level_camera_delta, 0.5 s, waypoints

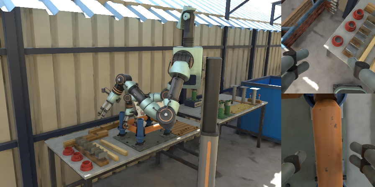R -75 680 1827, 9 99 -12, -75 -1 -66, 70, tips 0 -45 145, 12 43 147, -12 43 147. L -210 410 1309, -51 85 13, 24 0 97, 62, tips 0 40 145, 12 -39 146, -12 -39 146. Base. Camera 827, 0 22 98, 100 -1 0

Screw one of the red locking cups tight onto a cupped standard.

R557444544505499508505t500497500i500503500m500503500 L500500500500500500501t500500500i500500500m500500500 B500500500
